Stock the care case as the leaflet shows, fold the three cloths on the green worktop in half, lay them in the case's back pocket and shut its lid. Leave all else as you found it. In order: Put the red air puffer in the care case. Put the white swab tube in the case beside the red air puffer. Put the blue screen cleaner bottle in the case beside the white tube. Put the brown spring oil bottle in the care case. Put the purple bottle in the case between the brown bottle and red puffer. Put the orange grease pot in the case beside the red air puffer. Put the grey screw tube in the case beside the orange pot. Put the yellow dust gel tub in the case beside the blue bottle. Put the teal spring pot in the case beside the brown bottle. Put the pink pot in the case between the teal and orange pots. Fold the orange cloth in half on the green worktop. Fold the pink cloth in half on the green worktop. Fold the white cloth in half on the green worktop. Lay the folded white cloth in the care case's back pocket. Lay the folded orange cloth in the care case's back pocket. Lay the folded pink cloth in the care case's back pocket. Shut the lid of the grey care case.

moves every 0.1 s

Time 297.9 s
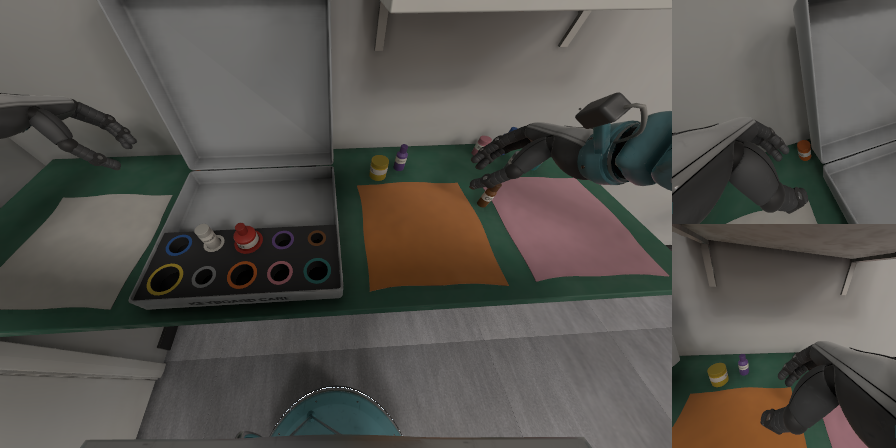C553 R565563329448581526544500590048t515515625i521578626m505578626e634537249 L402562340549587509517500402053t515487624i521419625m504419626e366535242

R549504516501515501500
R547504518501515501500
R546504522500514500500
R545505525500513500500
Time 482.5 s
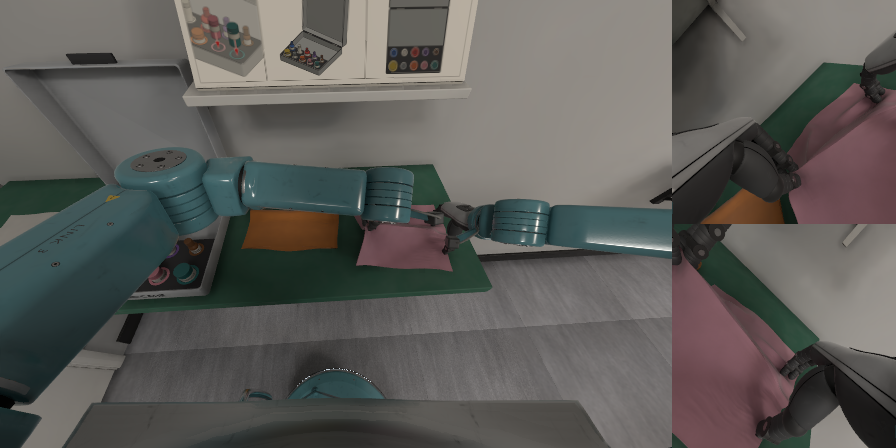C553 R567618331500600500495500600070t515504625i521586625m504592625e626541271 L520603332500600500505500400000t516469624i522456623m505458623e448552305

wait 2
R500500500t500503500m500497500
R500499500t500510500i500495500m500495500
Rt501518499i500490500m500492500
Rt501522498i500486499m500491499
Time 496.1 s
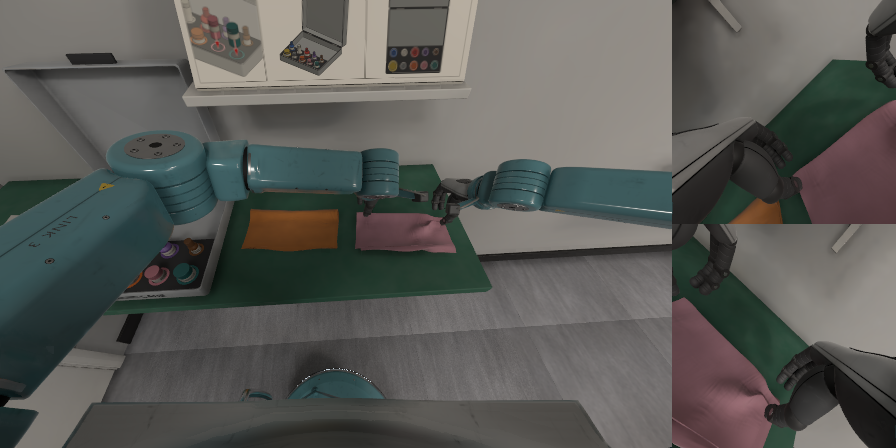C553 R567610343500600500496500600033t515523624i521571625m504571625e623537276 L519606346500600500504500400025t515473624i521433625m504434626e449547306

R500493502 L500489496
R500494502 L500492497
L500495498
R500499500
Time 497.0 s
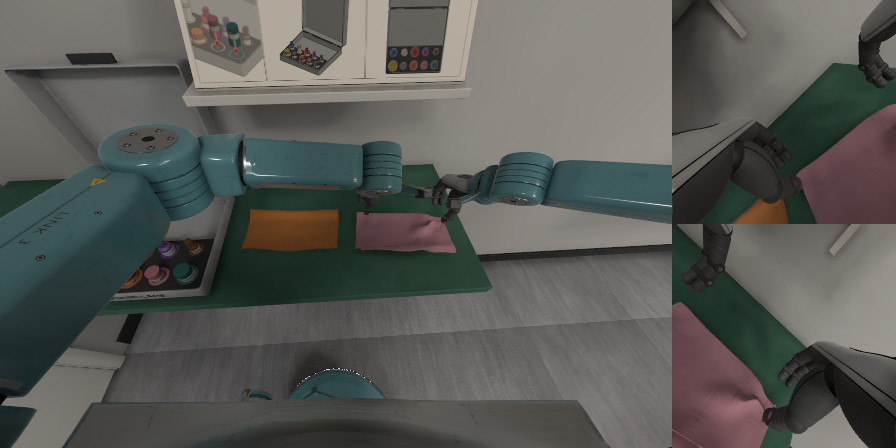C553 R567608345500600499496500600048t515516624i521578625m504579625e623536276 L519603345500600500504500400025t515473624i521433625m504434626e448546306

R500503505
R500503506
R499503506
R499503505
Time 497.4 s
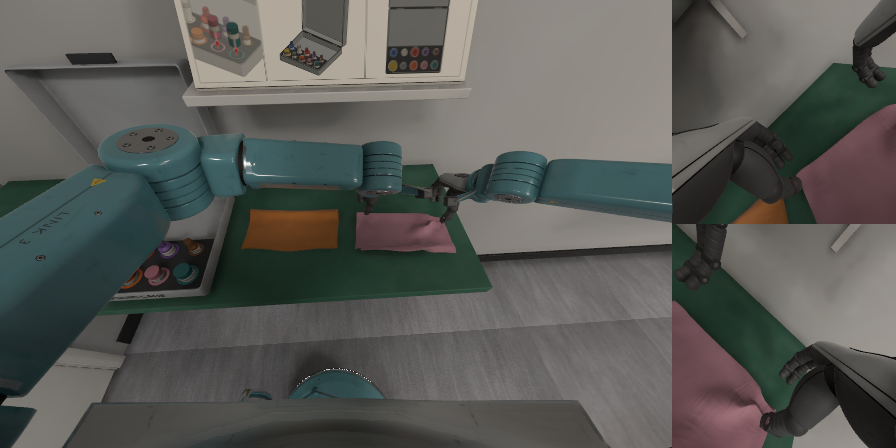C553 R567610347500600499496501600054t515512624i521581625m504582625e622537278 L519603345500600500504500400025t515473624i521433625m504434626e448546306

R500503505
R500503505
R500504506501500499500
R500504505
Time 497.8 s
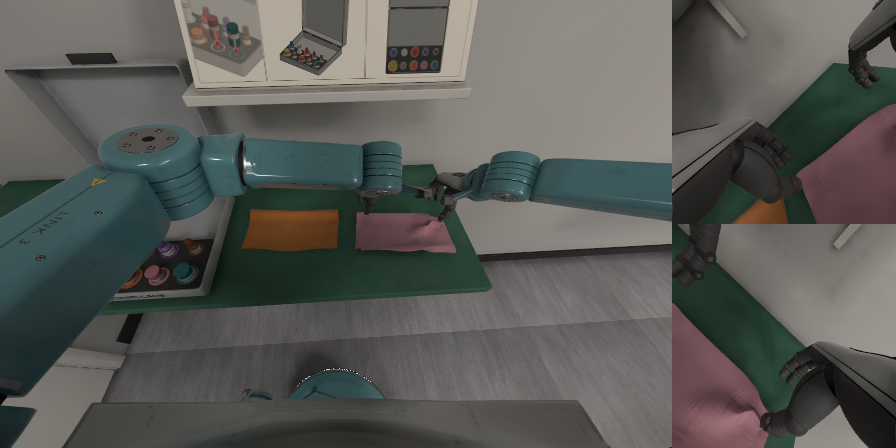C553 R567611349500600500496500600055t515512624i521581625m504582625e621538279 L519603345500600500504500400025t515473624i521433625m504434626e448546306

R500504503
R500505501
R500506500
R500506498
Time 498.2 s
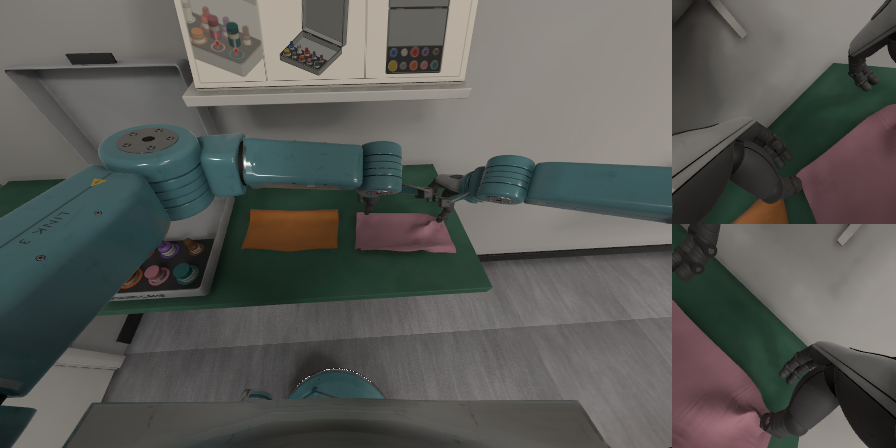C553 R567613350500600500496500600055t515512624i521581625m504582625e620539280 L519603345500600500504500400025t515473624i521433625m504434626e448546306

R500506497
R500506497
R500505497
R501504497
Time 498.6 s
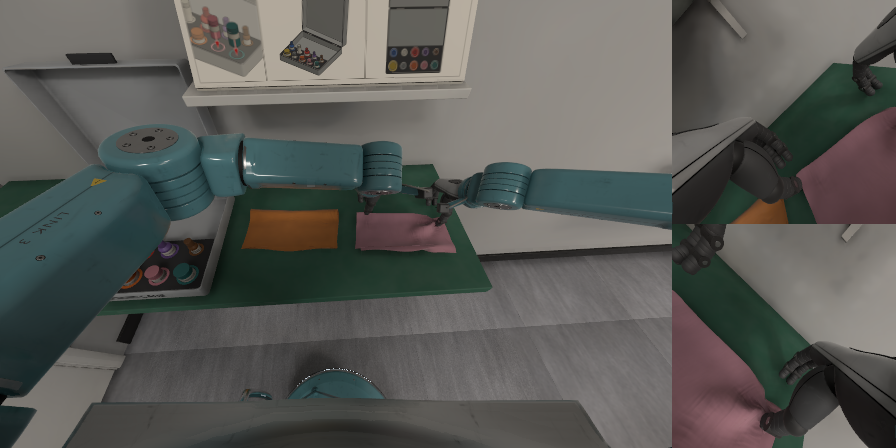C553 R567616348500600500495500600055t515512624i521581625m504582625e620540280 L519603345500600500504500400025t515473624i521433625m504434626e448546306

R501503497
R500502498
hold
hold
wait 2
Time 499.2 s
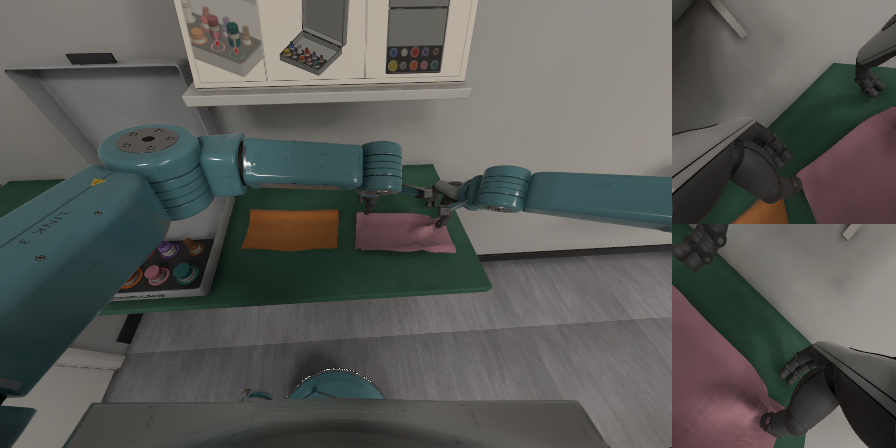C553 R567616348500600500496500600055t515512624i521581625m504582625e620540280 L519603345500600500504500400025t515473624i521433625m504434626e448546306

R500500502
R500500504
R500500506
R500500506e496496505
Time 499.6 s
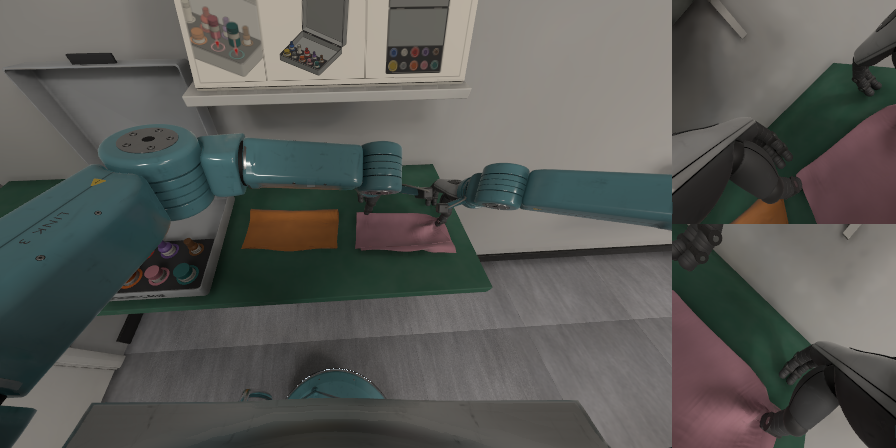C553 R567617350500600500496500600055t515512624i521581625m504582625e620540280 L519603345500600500504500400025t515473624i521433625m504434626e448546306

R499500507
R499500507
R500500507
R500500507
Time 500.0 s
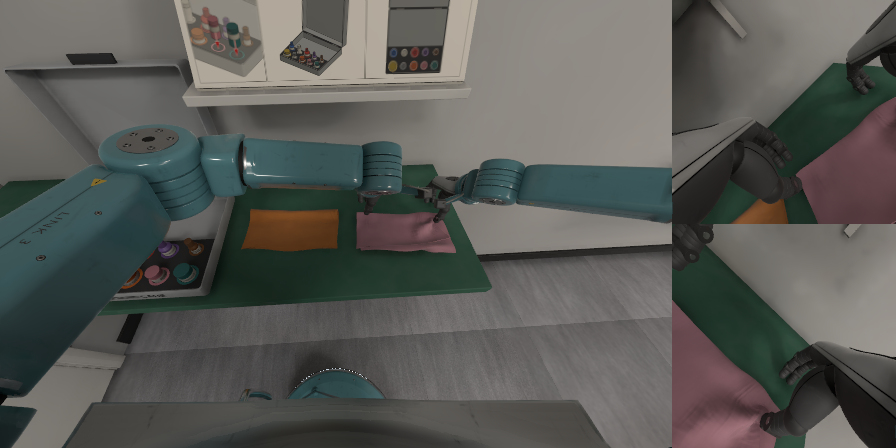C553 R567617353500600500496500600055t515512624i521581625m504582625e618539282 L519603345500600500504500400025t515473624i521433625m504434626e448546306

R500500507
R499500506
R500500506
R500500506499501501500
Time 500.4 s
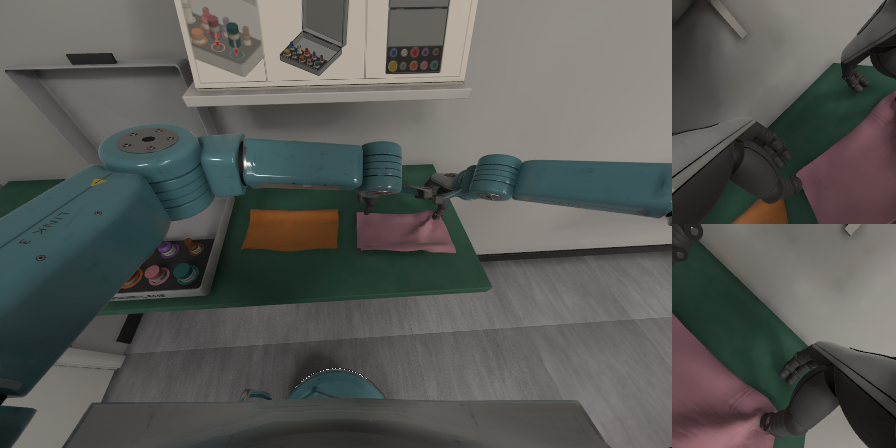C553 R567617355500600500496500600055t515512624i521581625m504582625e617539284 L519603345500600500504500400025t515473624i521433625m504434626e448546306

R500500506
R500500505500500500500
hold
R500500501
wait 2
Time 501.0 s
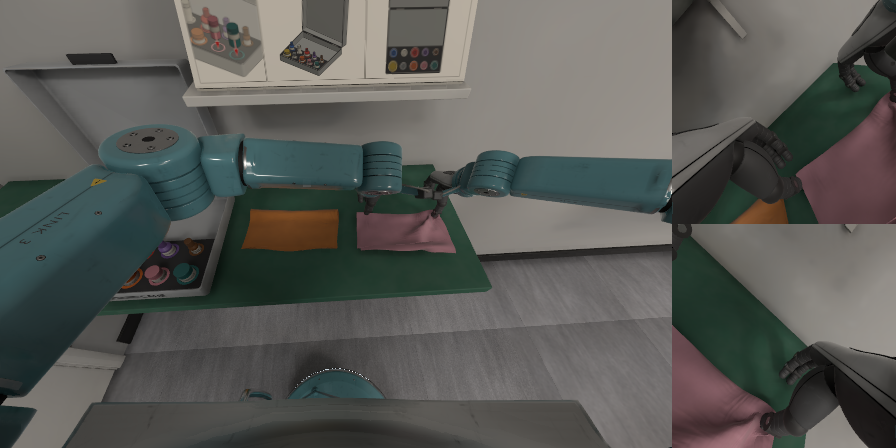C553 R567617357500600500496500600055t515512624i521581625m504582625e616539285 L519603345500600500504500400025t515473624i521433625m504434626e448546306

R500498499t500504500i500497500m500498500
R500495498t500509500i500492500m500492500
R500491497t500512500i500488500m500489500
R499488496t500511500i500488500m500489500
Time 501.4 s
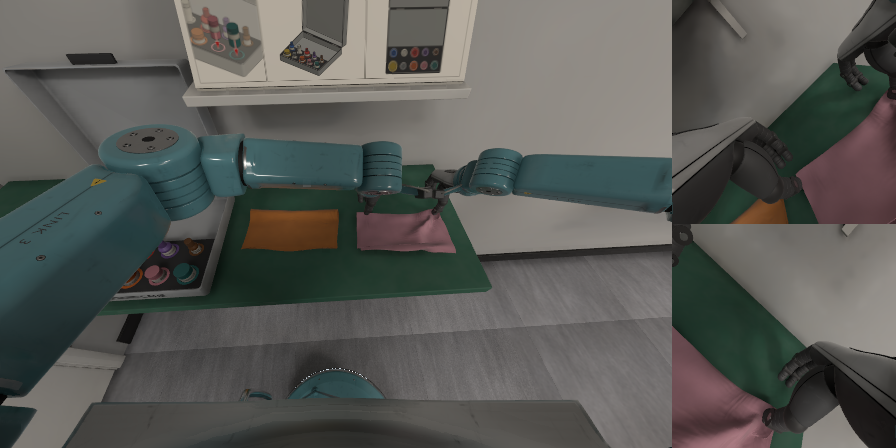C553 R567615356500600500496500600040t515520624i521574625m504575625e616538284 L519603345500600500504500400025t515473624i521433625m504434626e448546306

R499488494501499500500t500510500i500488500m500489500
R499490491t500510500i500493500m500489500
R500494488t500505500i500495500m500496500
R499497486t500503500i500497500m500496500
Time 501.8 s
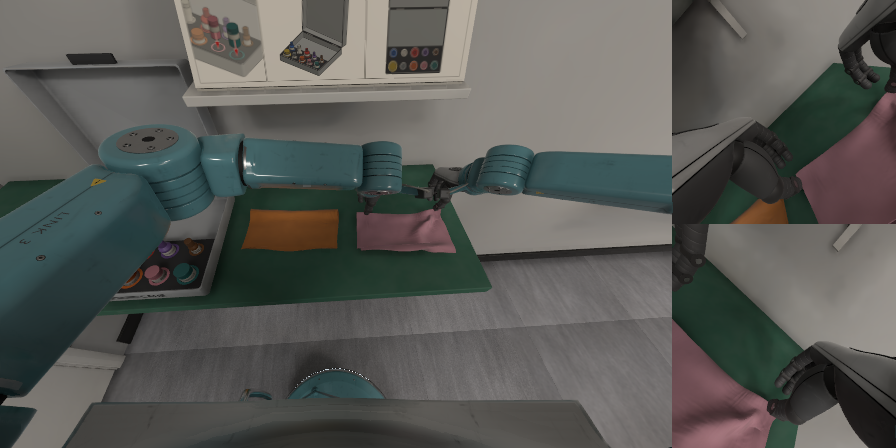C553 R566610353500600501495499600017t515531624i521563625m504562625e619537282 L519603345500600500504500400025t515473624i521433625m504434626e448546306

R499499485i500499500m500499500
R499500485t501507498i500495498m500497499
R500500485t500501500i500499500m501500500
R499500485t501506498i500496499m500498499
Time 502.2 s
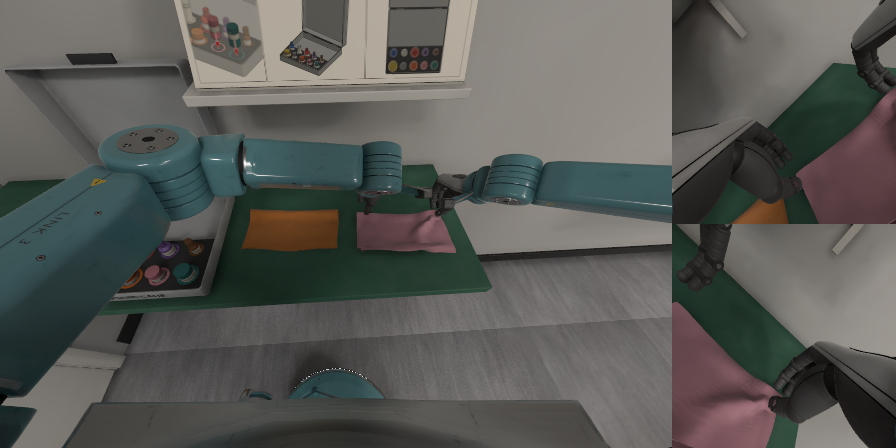C553 R566610346500600501495499600010t516535624i521559624m504561625e622537278 L519603345500600500504500400025t515473624i521433625m504434626e448546306

R499500485t501510497i500493498m500497499
R499502485t499500500i500501500m500500501
R500505487t500502500i500499500m500499500
R499508488t499493502i500505502m500501501
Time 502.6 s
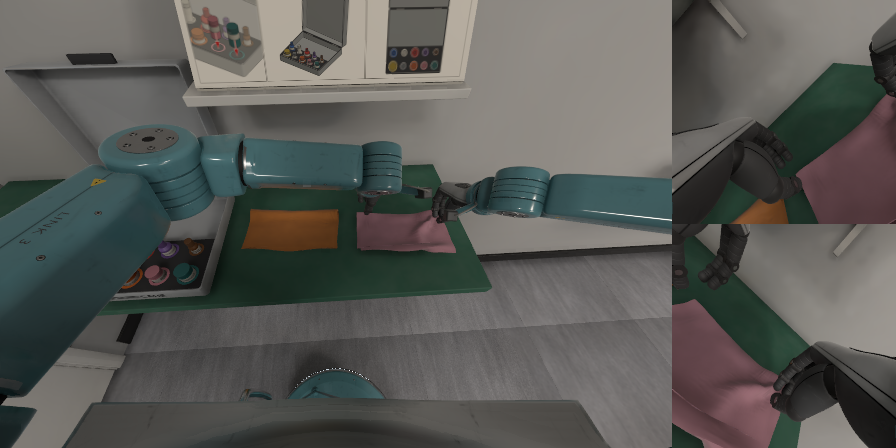C553 R566611340500600501495499600005t515538623i521557624m504560625e624538275 L519603345500600500504500400025t515473624i521433625m504434626e448546306

R499509491
R500509493
R500507496t500498501
R499505498
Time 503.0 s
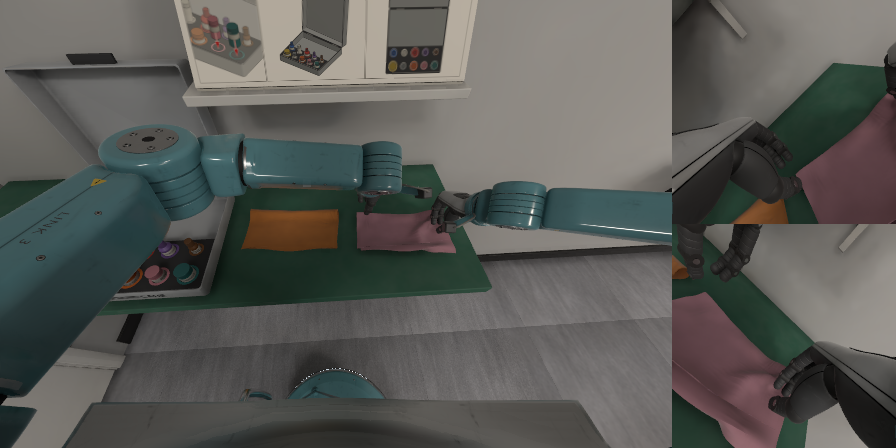C553 R566614337500600501495499600011t515533624i521560625m504560625e624540274 L519603345500600500504500400025t515473624i521433625m504434626e448546306

hold
R500501499
hold
hold
R500501500
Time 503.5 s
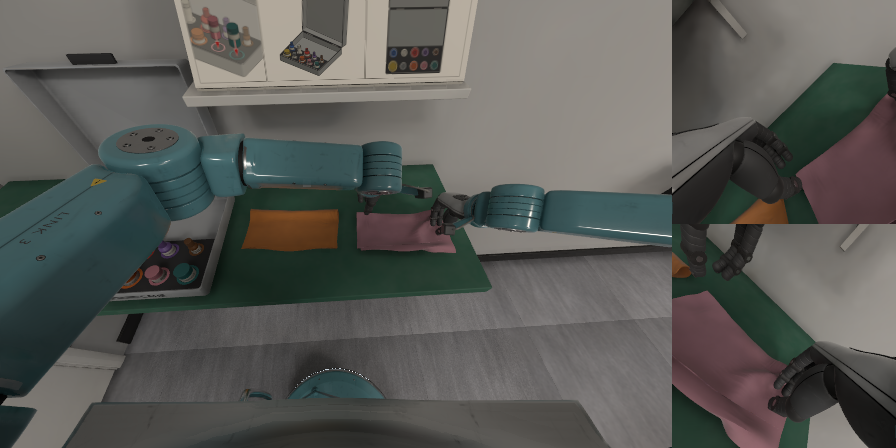C553 R565615336500600500495500600012t515533625i521560625m504560625e624540274 L519603345500600500504500400025t515473624i521433625m504434626e448546306

R500503500
R500504499
R501504499499500499500
R501502498
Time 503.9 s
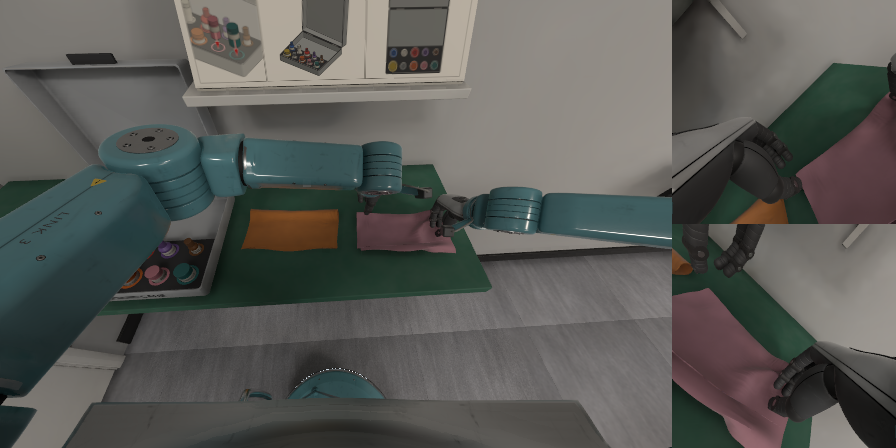C553 R566617336500600500495500600012t515533625i521560625m504560625e624541274 L519603345500600500504500400025t515473624i521433625m504434626e448546306

R501501496500500500500
R501500495
R501500495
R500500495
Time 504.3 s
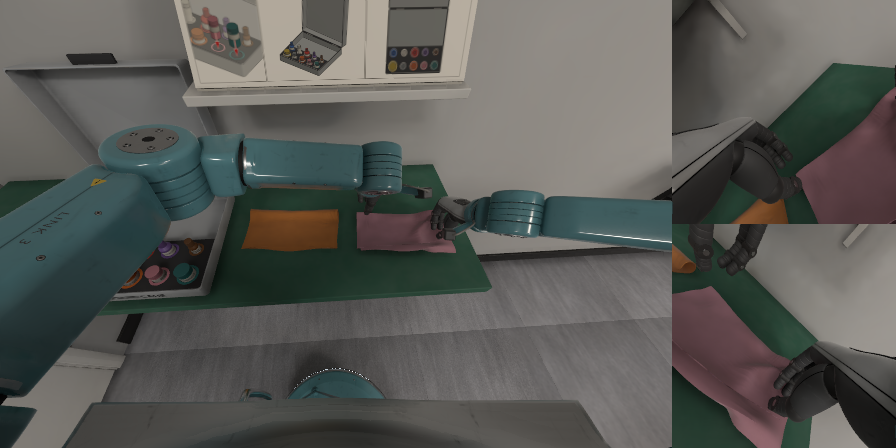C553 R566617334500600500495500600012t515533625i521560625m504560625e625541273 L519603345500600500504500400025t515473624i521433625m504434626e448546306

R500500495
R501500495e501497499
R501500496
R500500497
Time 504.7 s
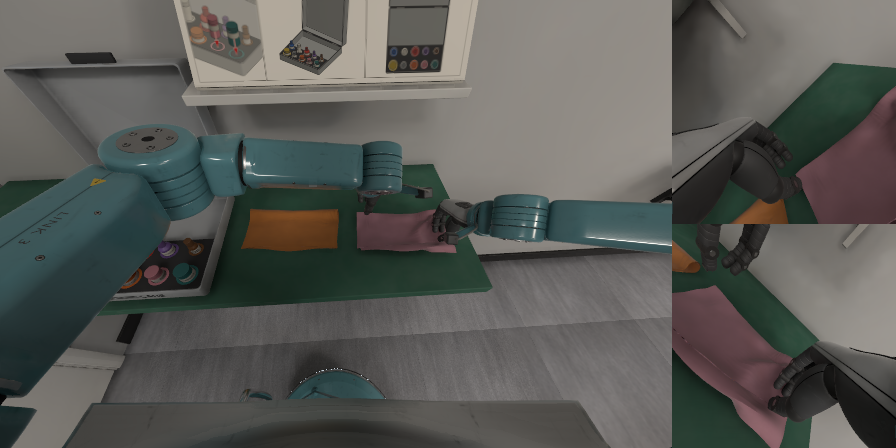C553 R566616332500600500495500600012t515533625i521560625m504560625e626540272 L519603344500600500504500400025t515473624i521433625m504434626e448545306

R500500497
R501500498
hold
hold
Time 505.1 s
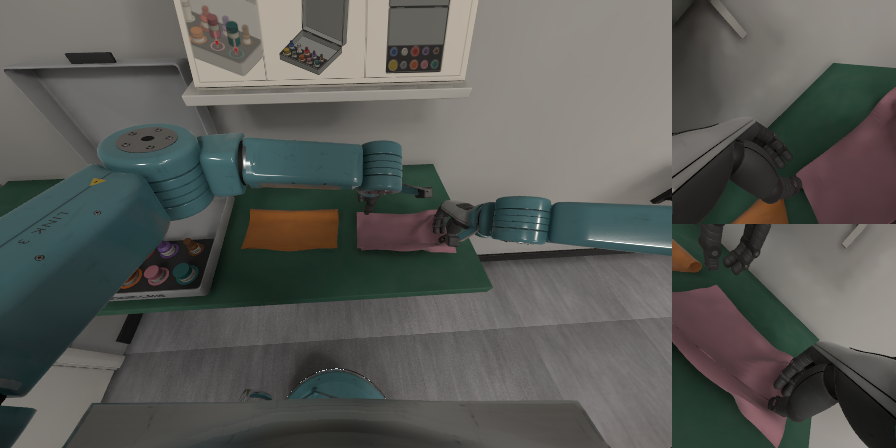C553 R566617331500600500495500600012t515533625i521560625m504560625e626540272 L519603344500600500504500400025t515473624i521433625m504434626e448545306

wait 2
R499501500
R499502500
R500502500
R501502499
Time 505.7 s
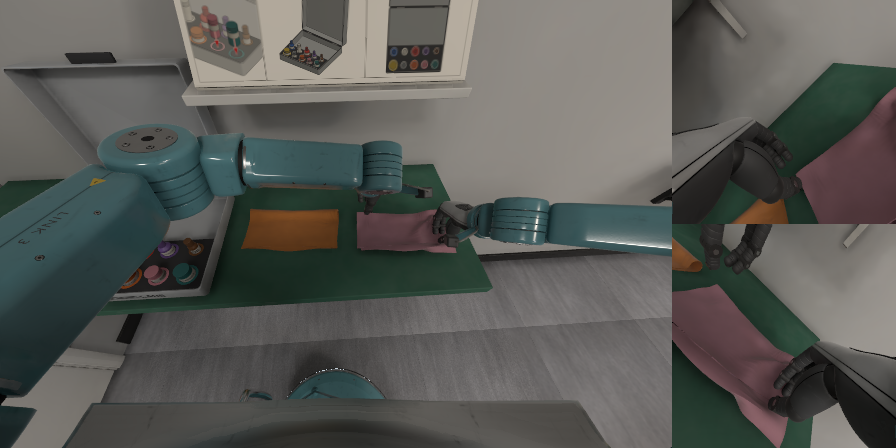C553 R566617331500600500495500600012t515533625i521560625m504560625e626540272 L519603344500600500504500400025t515473624i521433625m504434626e448545306

R501502497
R501502495
R501502494
R501502494
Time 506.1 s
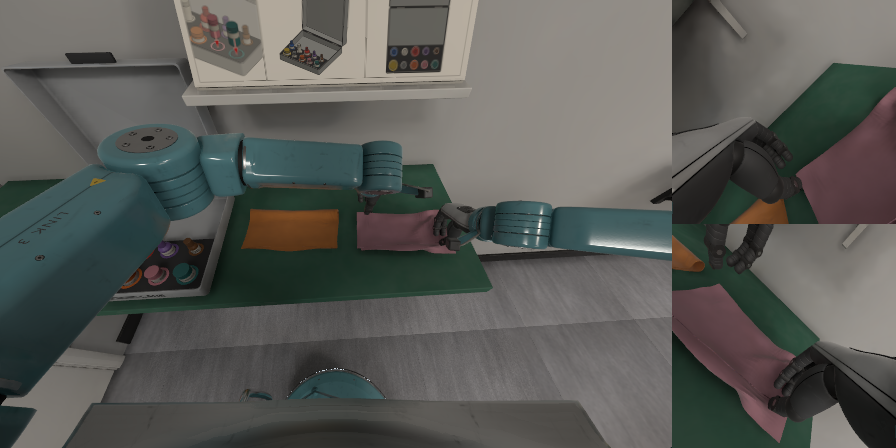C553 R567617330500600500495500600012t515533625i521561626m504560625e626540271 L519603344500600500504500400025t515473624i521433625m504434626e448545306

R501502494
R501502494
R501502494
R501502494
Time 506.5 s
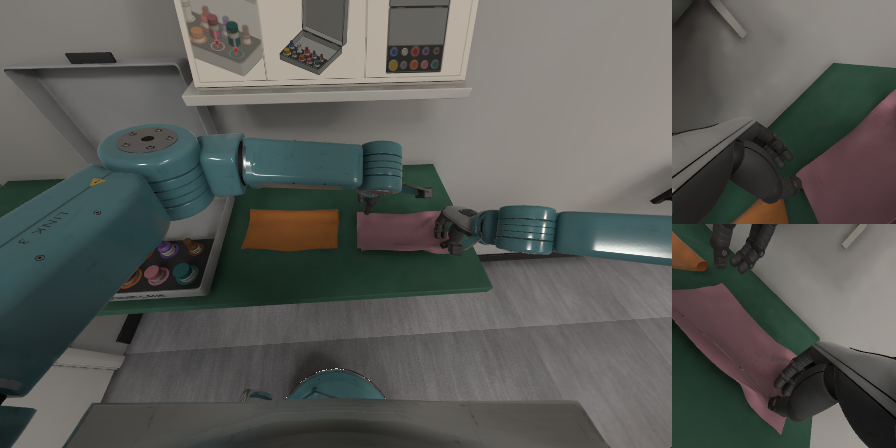C553 R567617328500600500495500600012t515533624i521561626m504560625e627541269 L519603344500600500504500400025t515473624i521433625m504434626e448545306

R501502495
R501502494i500499499
R501502494m500501500
R501502495
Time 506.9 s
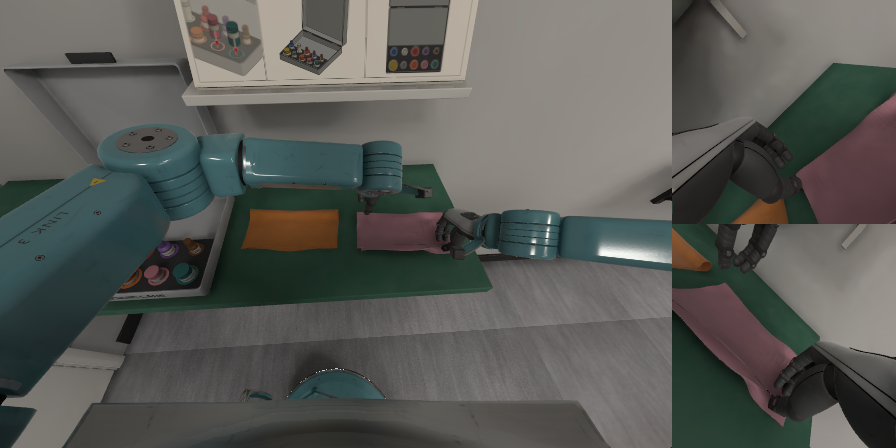C553 R567617326500600500495500600012t515534624i521560625m504561625e628541268 L519603344500600500504500400025t515473624i521433625m504434626e448545306

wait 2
Rt500499500m501499500
hold
R500500499 L500499500
R500498499i501499501m500498500 L498498499
R500493500 L494496498
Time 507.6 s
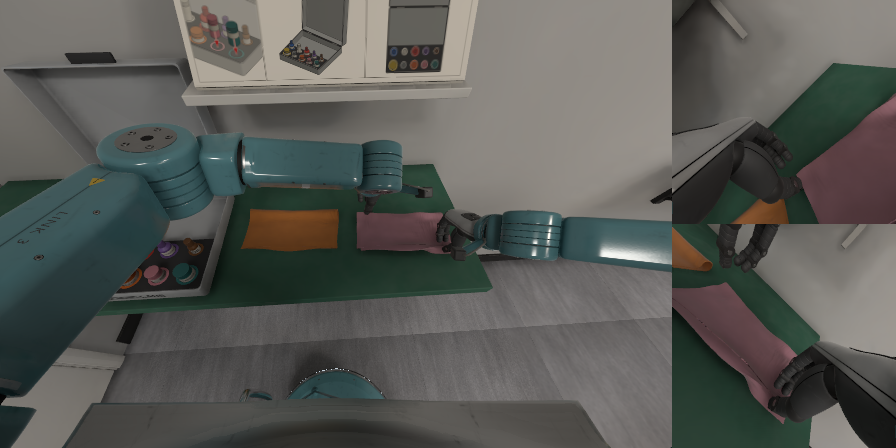C553 R567617325500600500495500600012t515533624i521560625m505561625e628541268 L519603344500600500504500400025t515473624i521433625m504434626e448545306

R500487501i500500501 L490494497500501500500
R498482500500501500500i499500500m499500500 L486492496500502500500
R496478500 L482491494500502500500
R491475501500502500500m500501500 L479489493500502500500e475490500
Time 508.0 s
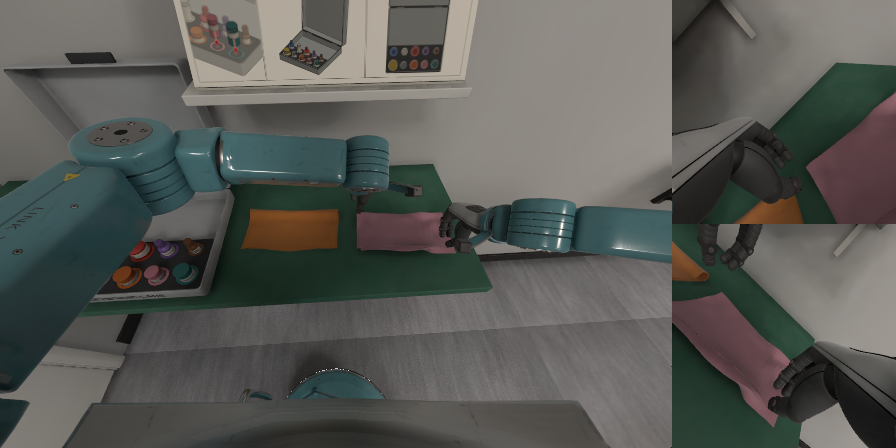C553 R566610325500600500496500600012t515533624i521560626m504560625e629538267 L513599342500600500502500400025t515473624i521433625m504434626e441544307

R485475502500503500500 L476487492500503500500e472488499
R480476503500503500500 L474485492499503500500
R477477503499503500500 L474486492499503500500
R476478503499504500500 L474486492500503500500
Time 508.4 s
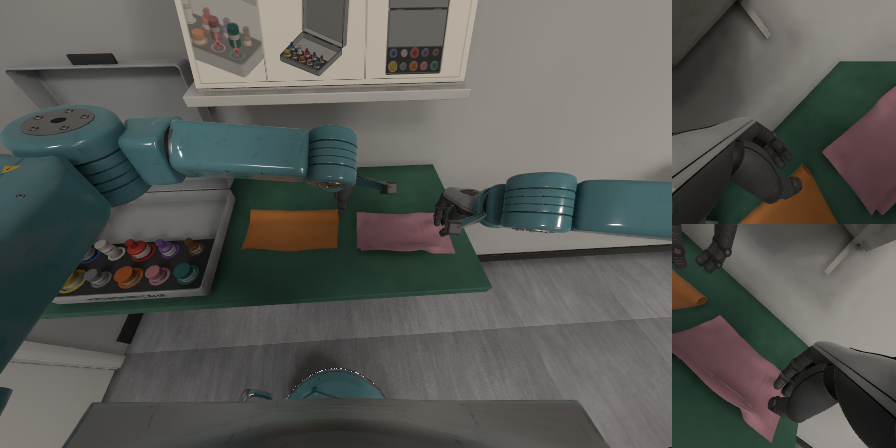C553 R559600326500600500501500600012t515533624i521560626m504560625e625535274 L502594339500600500498500400025t515473624i521433625m504434626e428540306

R477478502500504500500 L475485492500503500500
R478479502500504500500 L476486492499503500500
R479481502500503500500e482486520 L478488493499503501500
R482484502500503500500 L481489494500502501500
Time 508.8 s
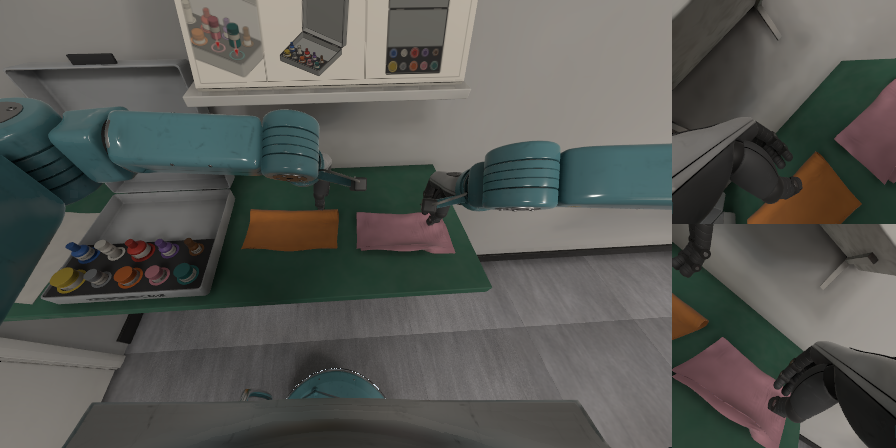C553 R549591327500600499506501600012t515533624i521560626m504560625e618530283 L492588336500600500493500400025t515473624i521433625m504434626e417537304

R485486502500503500500 L484491495500502500500e483491494
R487488502500502500500 L487493495
R489491502500502500500 L489494496500501500500
R492493501 L492495498500501500500
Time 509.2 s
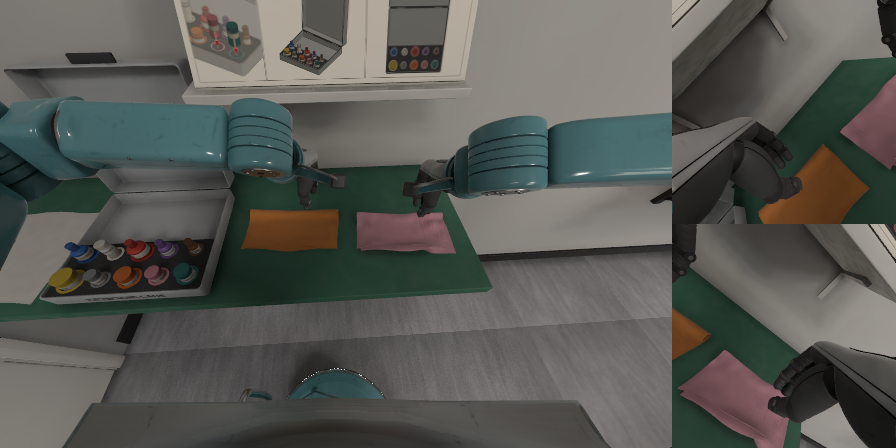C553 R543585328500600500510500599012t515533624i521560626m504560625e612526288 L486584333500600500491500400025t515473624i521433625m504434626e410534301

R495495500 L495497499
R498497500 L497498499
hold
hold
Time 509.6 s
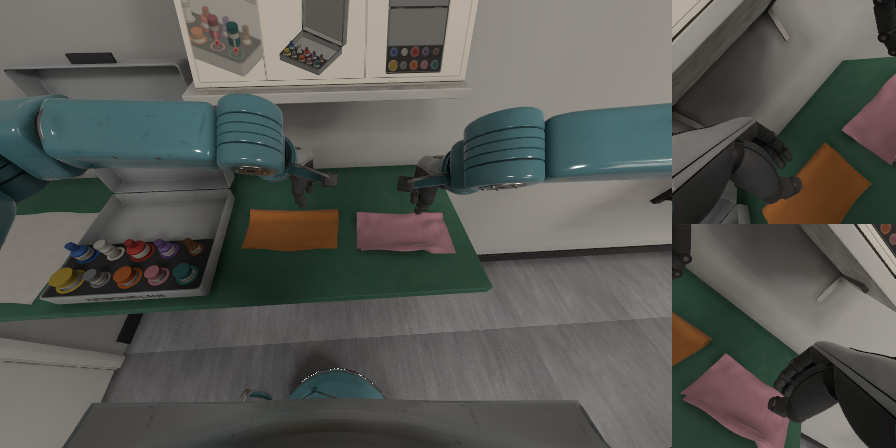C553 R542583328500600500511500599012t515533624i521560626m504560625e611525289 L484583333500600500490500400025t515473624i521433625m504434626e408533300

hold
B500502501
B500509505
B500518510
B500528515
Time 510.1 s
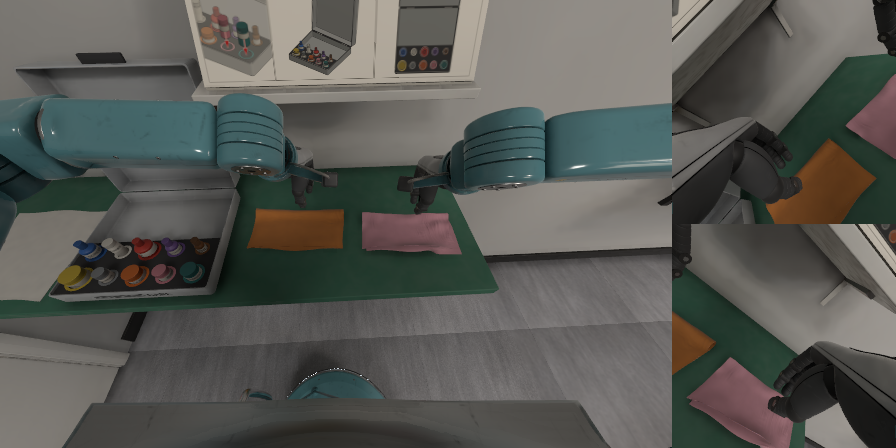C553 R542584328500600500510501599012t515533624i521560626m504560625e610525289 L484583333500600500490500400025t515473624i521433625m504434626e408533300

B500537520
B499545524
B499552528
B499557531
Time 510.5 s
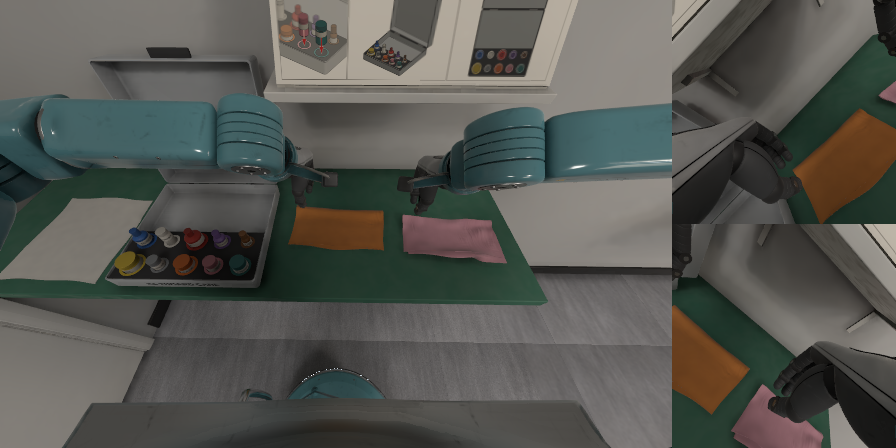C553 R542584328500600499510501599012t515533624i521560626m504560625e611525289 L484583333500600500490500400025t515473624i521433625m504434626e408533300

B499561533
B498564535
R499500500 B498566536
B498566536
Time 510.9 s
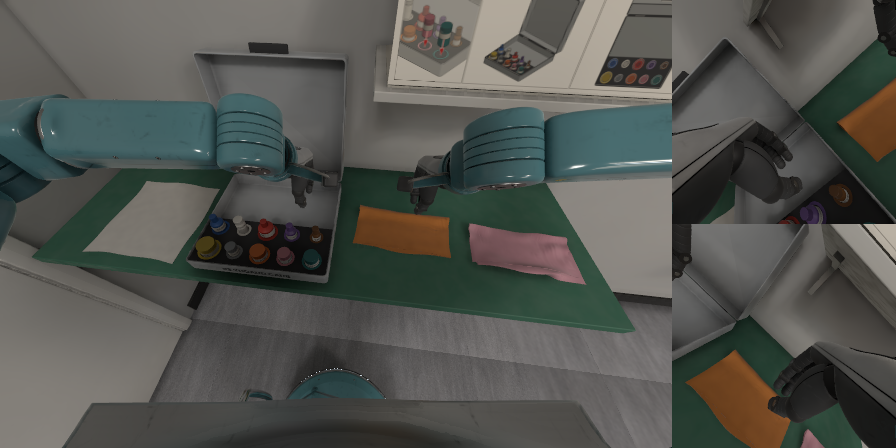C553 R542584328500600499510501599012t515533624i521560626m504560625e611525289 L484583333500600500490500400025t515473624i521433625m504434626e408533300

R500500500 B499565535
B499562534
B499558532
B499553529
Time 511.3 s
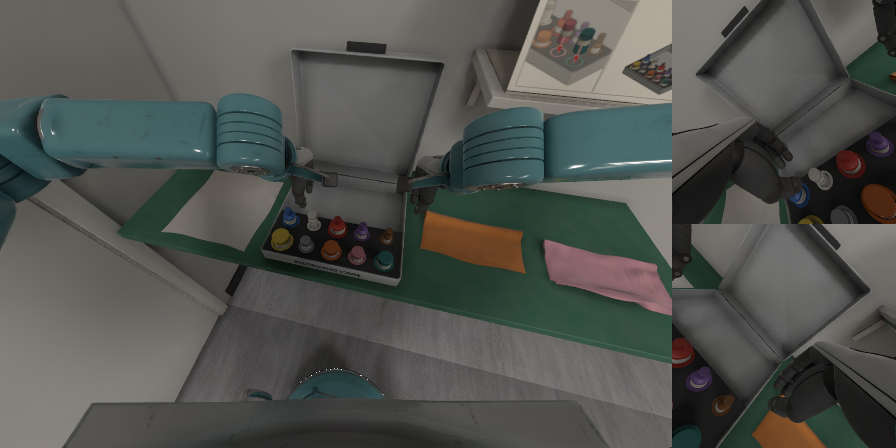C553 R542584328500600499510501599012t515533624i521560626m504560625e611525289 L484583333501600500490500400025t515473624i521433625m504434626e408533300

B499547525
B499540522
L501500500 B500532517
B500522512
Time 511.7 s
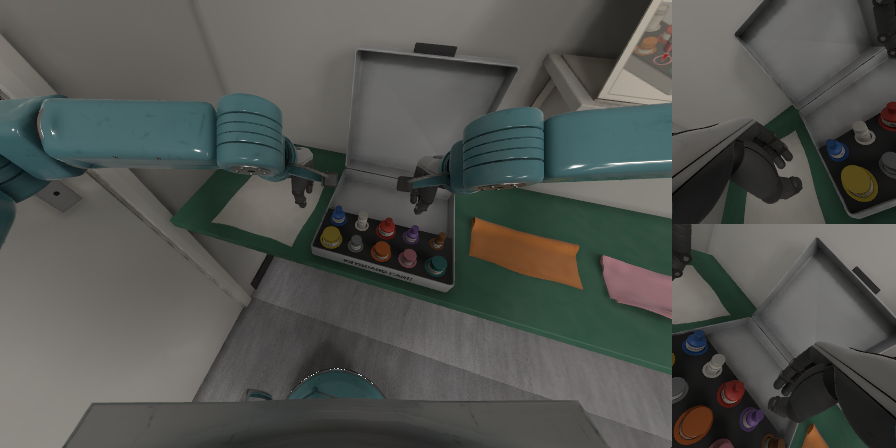C553 R542583328500600500511500599012t515533624i521560626m504560625e611525289 L484583333501600500490500400025t515473624i521433625m504434626e409533300

B500513507
hold
hold
hold
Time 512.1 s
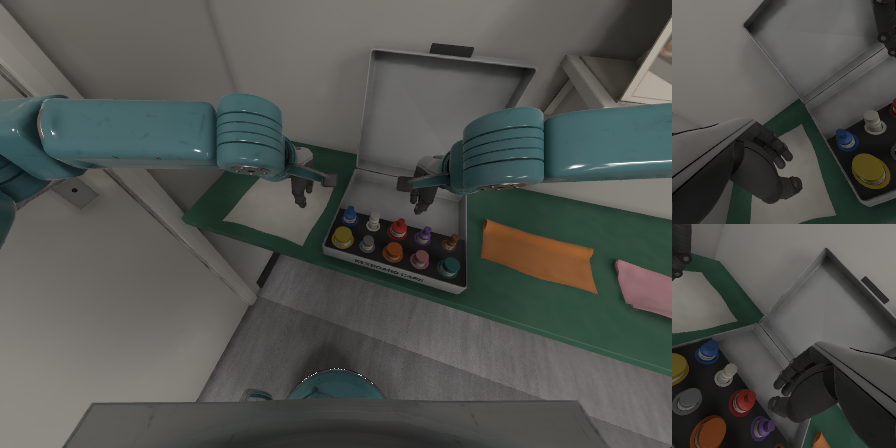C553 R542583328500600500510500599012t515533624i521560626m504560625e611525289 L484583333500600500490500400025t515473624i521433625m504434626e408533300

hold
hold
B500498502
B500488514
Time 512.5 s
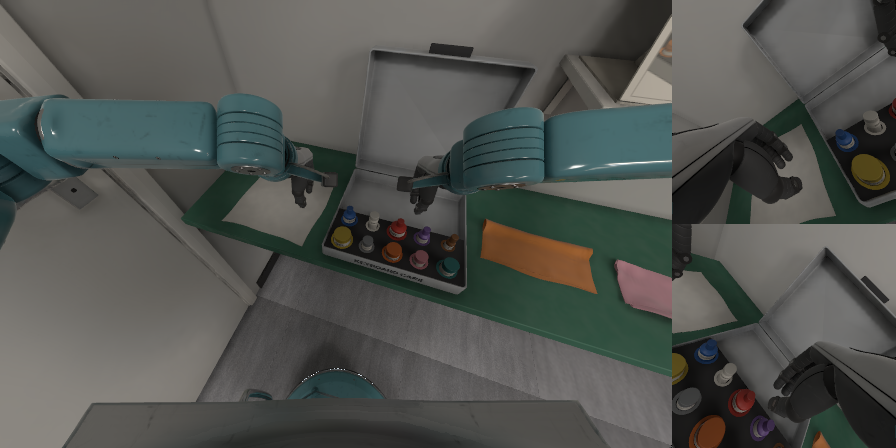C553 R542583328500600500510500599012t515533624i521560626m504560625e611525289 L484583333500600500490500400025t515473624i521433625m504434626e408533300

B501473530
B501464541
B501465540
B500476527
